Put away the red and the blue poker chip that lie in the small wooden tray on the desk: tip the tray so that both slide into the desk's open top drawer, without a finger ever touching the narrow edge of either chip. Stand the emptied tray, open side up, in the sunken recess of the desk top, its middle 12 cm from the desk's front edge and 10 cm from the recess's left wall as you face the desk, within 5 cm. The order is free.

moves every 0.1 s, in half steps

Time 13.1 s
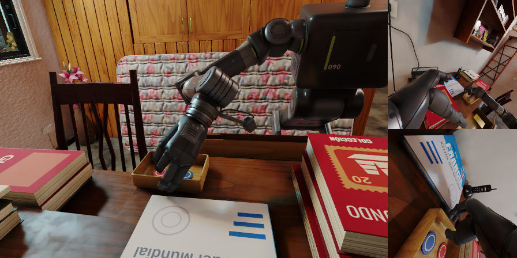C524 R486577345448585512477500403024t515527624i523566625m506567625r490540566l478539560e499549438 L614486347421549538549512586096t515512623i521394624m504394625r487393622l472396602e711530353

R499516501
hold
hold
hold
Rt500502500i500497500m500497500
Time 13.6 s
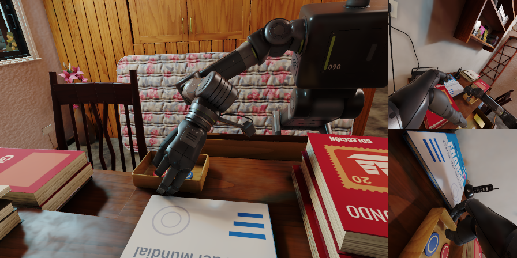C524 R485579345448585512477500403024t515527624i523566625m506567625r490540566l478539560e500549439 L614486347421549538549512586096t515512623i521394624m504394625r487393622l472396602e711530353

Rt500504500i500495500m500495500
Ri500495500m500495500
Rt500503500i500495500m500495500
Rt500503500i500495500m500495500
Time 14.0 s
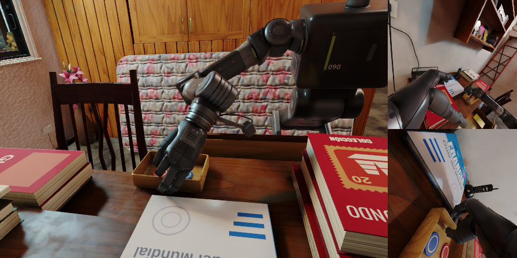C524 R485579345448585512477500403014t515531624i523560626m506560625r490540566l478539560e500549439 L614486347421549538549512586096t515512623i521394624m504394625r487393622l472396602e711530353

Ri500494500m500495500
Rt500503501i500494500m500495500
Rt500503501i500494500m500495500
Rt500504500i500495500m500495500
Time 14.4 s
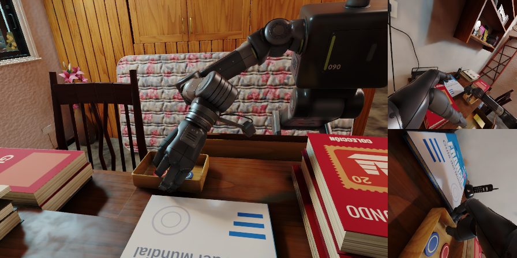C524 R485578345448585512477500403004t515535625i524553626m506554626r490540566l478539560e500549439 L614486347421549538549512586096t515512623i521394624m504394625r487393622l472396602e711530353

Rt500506500i500498500m500496500
Rt500506500i500499499
R503492506t501507498i499494498m500497498r500500499l501500499
R504482510t502514494i498492497m500494496r500500497l501500497
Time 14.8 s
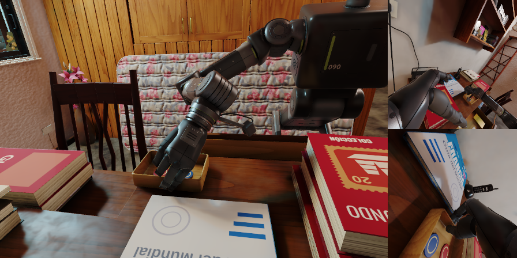C524 R485578346448585512477500403000t515536625i524551626m506552625r490540565l479539559e500549439 L614486347421549538549512586096t515512623i521394624m504394625r487393622l472396602e711530353

R506458517t502520491i497490496m499492495
R506434523r500500497l501500497
R506426523t502521492i498492497m499495497r500500497
R504434518t503521492i499493497l500500498
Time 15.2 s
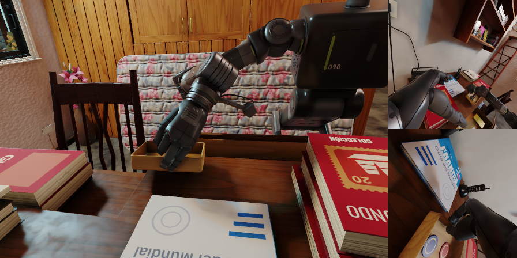C524 R486567349448585512477499403000t514535625i523549625m505550624r490540562l479539556e498545441 L614486348421549538549512586096t515512623i521394624m504394625r487393622l472396602e711530353

R503458511m500496498r500500497l500500498
hold
Rr500501497l500501498
hold
hold
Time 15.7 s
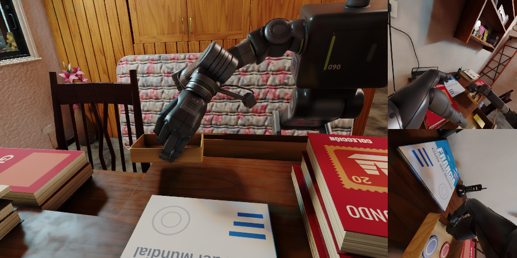C524 R486564350448585512477500403000t515535625i524549625m506550624r490541558l479540553e497544441 L614486347421549538549512586096t515512623i521394624m504394625r487393622l472396602e711530353

R513494510500502494500i498494497r500501498l500501498
R526490519498500487500
R544484538495500476500
R559480552493500468500r499501499l500501500
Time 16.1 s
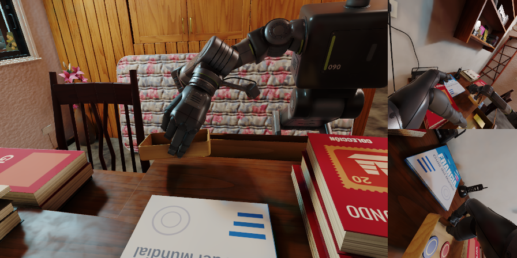C524 R492563354458590510477500403000t515535625i524549625m506550624r490542556l478541551e496542444 L614486347421549538549512586096t515512623i521394624m504394625r487393622l472396602e711530353

R569476561491500461500e484458565
R573476566491500458500
R574476564492500459500e490456574
R574480561492498459500e508514555
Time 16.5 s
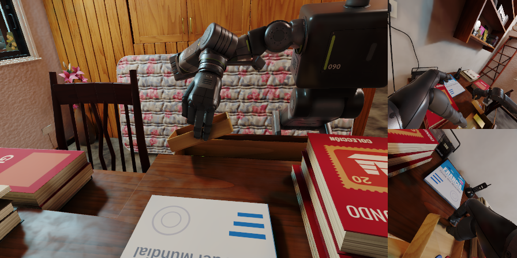C524 R507559366482598503478499403000t514535625i524548625m506550624r490542556l478542551e493533457 L614486348421549538549512586096t515512623i521394624m504394625r487393622l472396602e711530353

R570484557492498459500
R566488556492500456500
R561490552492500456500
R557494547492500456500
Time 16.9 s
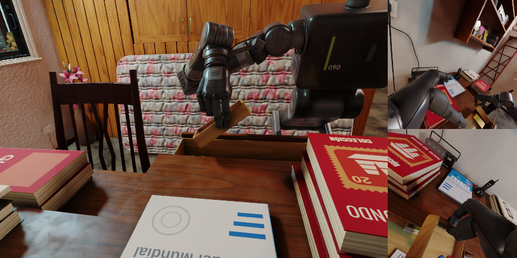C524 R520557375510599497478499402000t514535625i523548625m506551624r490542556l478542551e499548464 L614486347421549538549512586096t515512623i521394624m504394625r487393622l472396602e711530353

R557498545492498456500
R557498542492498456500
R557500539492498456500
R554502536492500456500
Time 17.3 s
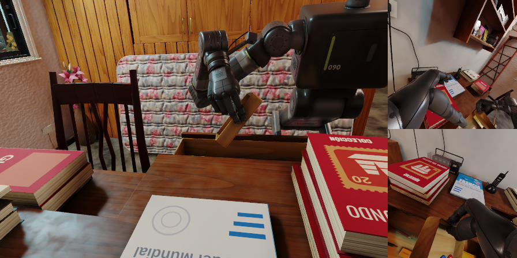C524 R532557383538592491479499402000t514536625i523548625m506552624r490542556l478542551e510563469 L614486348421549538549512586096t515512623i521394624m504394625r487393622l472396602e711530353

R547508529492500456500
R538516518492500456500t504522491i499496498r500501500
R530524504492498456500
R521530496492498456500
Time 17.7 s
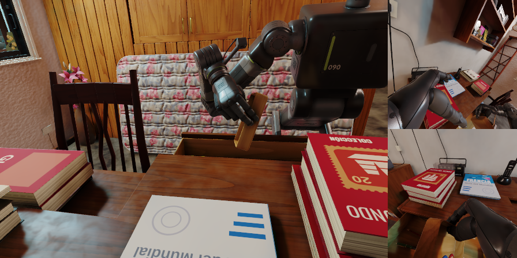C524 R540561385563577487479500402000t513536624i524547625m506552625r490543556l478542551e522575473 L614486348421549538549512586096t515512623i521394624m504394625r487393622l472396602e711530353

R518532490492498456500
R517534488492500456500
R513532490491500458500t506521492m500492496
R507528493491500458500
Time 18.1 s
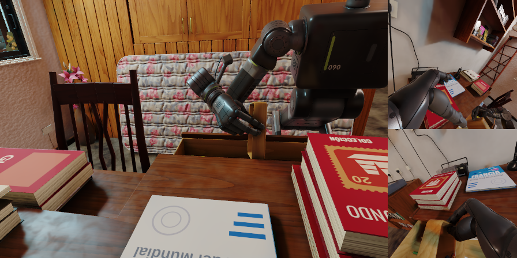C524 R543566383582555483480500402000t513536624i523547624m507553625r490543556l478542551e534582474 L614486347421549538549512586096t515512623i521394624m504394625r487393622l472396602e711530353

R494522497491500458500
R483514500491500458500
R473508505492502459500
R470506507494500460500
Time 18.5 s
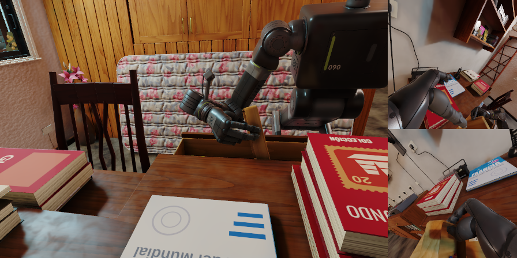C524 R540569383594529480479500402000t513536624i523547624m507553625r490543556l478542551e542586473 L614486347421549538549512586096t515512623i521394624m504394625r487393622l472396602e711530353

R475504509495500468500t507522492i499498499m498490496
R482502504495500476500
R492500503
hold
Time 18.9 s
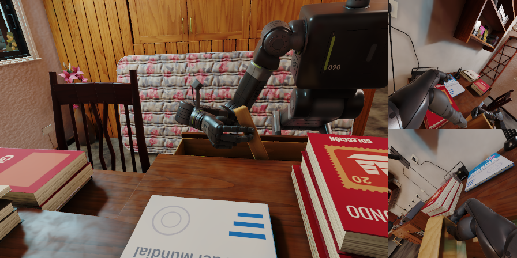C524 R537569383597515480480500402000t513536624i523547625m506553626r490543556l478542551e544588472 L614486347421549538549512586096t515512623i521394624m504394625r487393622l472396602e711530353

hold
R501496501
hold
R500494503500500503500t508522492m500490495
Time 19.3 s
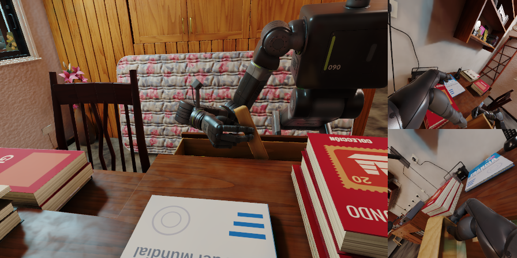C524 R537569383597515480480500402000t513536624i523547625m506553626r490543556l478542551e544588472 L614486347421549538549512586096t515512623i521394624m504394625r487393622l472396602e711530353

R500490503501498507500e494496494
R499480504503496517500
R497470506505494530500
R496462510505494538500
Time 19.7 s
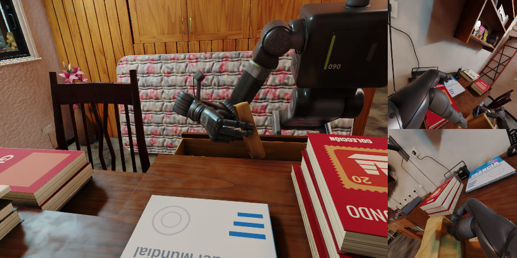C524 R536566384594529483482500402000t514536624i523548625m507553626r490543556l478542551e540586472 L614486347421549538549512586096t515512623i521394624m504394625r487393622l472396602e711530353

R494458511506494542500
R494458511506494542500t508522491m498489494
R496458510506494542500
R496458507506494542500
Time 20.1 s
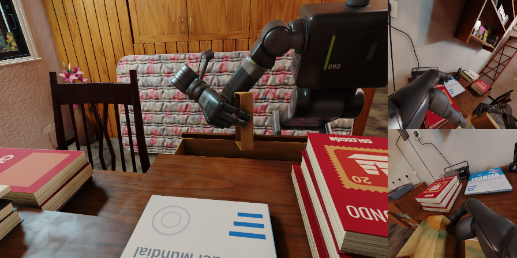C524 R534559386583554488486499401000t514536624i524548625m506552625r490543556l478542551e529579473 L614486347421549538549512586096t515512623i521394624m504394625r487393622l472396602e711530353

R494460506506492542500
R489464494506492542500
R478472476505492544500
R466482455505494544500
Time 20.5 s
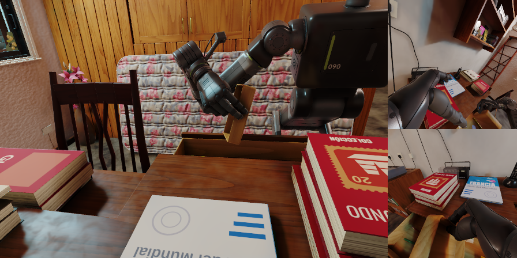C524 R530554384564576494492500400000t515536624i524548625m506552625r490543556l478542551e516570470 L614486348421549538549512586096t515512623i521394624m504394625r487393622l472396602e711530353

R458488440505494544500t508522491m499491495
R455492431503494542500
R452492428503492542500
R452494428503492542500m500493497e444416451
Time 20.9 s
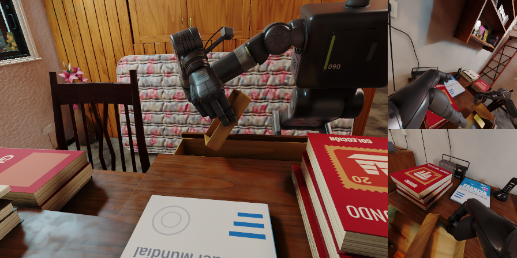C524 R520554371541591500497502400000t516536625i524549625m505551624r490543556l478542551e503555462 L614486347421549538549512586096t515512623i521394624m504394625r487393622l472396602e711530353

R452494428502494544500e453414451
R450496431502496544500e464424451
R441496437503496542500e475440448
R426500450505500541500
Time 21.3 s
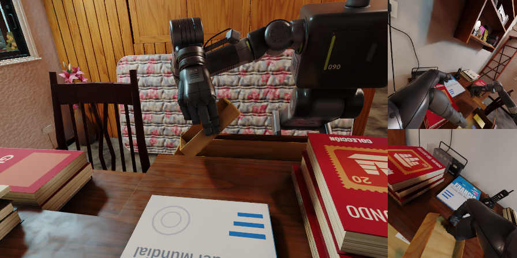C524 R508554358514599504500504400000t516536625i524549625m506551625r490543556l478542551e495540452 L614486347421549538549512586096t515512623i521394624m504394625r487393622l472396602e711530353

R410506466505502538500
R395510479505506538500t505522491i498495498
R388514486505508538500
R387514487505508538500
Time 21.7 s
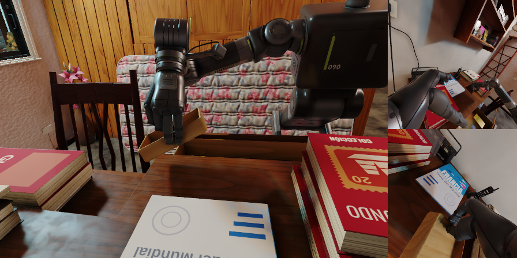C524 R487557354489599508494507400000t516536625i523550625m506551624r490543556l478542551e494536447 L614486348421549538549512586096t515512623i521394624m504394625r487393622l472396602e711530353

R387514487506508537500
R385514486506508537500
R382516486506510537500
R385516486506508537500
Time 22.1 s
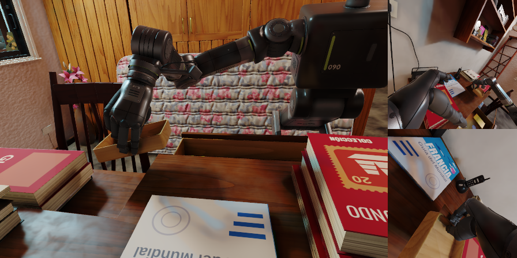C524 R463560352467594513486509401000t516536625i523550625m506551624r490543556l478542551e494536442 L614486347421549538549512586096t515512623i521394624m504394625r487393622l472396602e711530353

R390516487506508537500
R407514490505506532500
R432510492502504524500
R462504493502502516500
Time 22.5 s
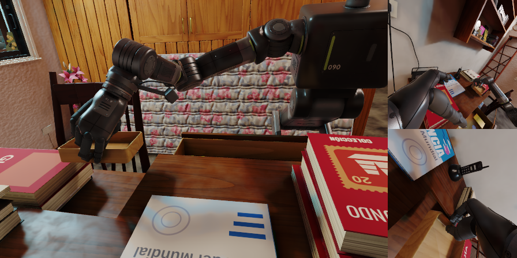C524 R445562350451586518480509402000t516536625i523550625m505550624r490543556l478542551e495537437 L614486347421549538549512586096t515512623i521394624m504394625r487393622l472396602e711530353

R486500497t504523491m500495498
hold
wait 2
R503496500
hold
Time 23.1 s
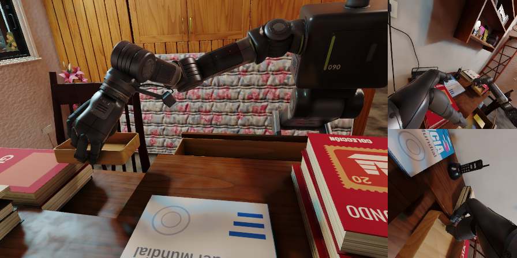C524 R444563350450585518480509402000t516536625i523550625m506550625r490543556l478542551e495538436 L614486347421549538549512586096t515512623i521394624m504394625r487393622l472396602e711530353

R501510499500504500500t503523491m500495497
R500532497500510497500
R501562496500514494500
R500584494499512496500
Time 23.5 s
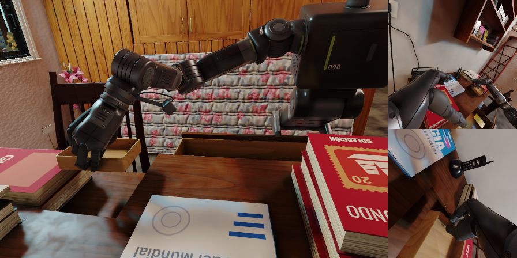C524 R444569349452586520475509404000t516536625i523550625m506550624r490543556l478542551e496540435 L614486347421549538549512586096t515512623i521394624m504394625r487393622l472396602e711530353

R501598496500508497500
R501598496
R501586499
R503566500
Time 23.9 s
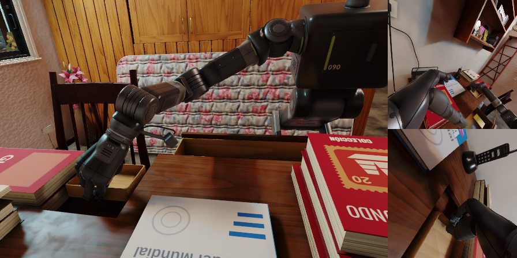C524 R444588348455586522472510405000t516536625i523550625m506550624r490543556l478542551e499547434 L614486347421549538549512586096t515512623i521394624m504394625r487393622l472396602e711530353

R501544501
R503528500
R503514500
hold
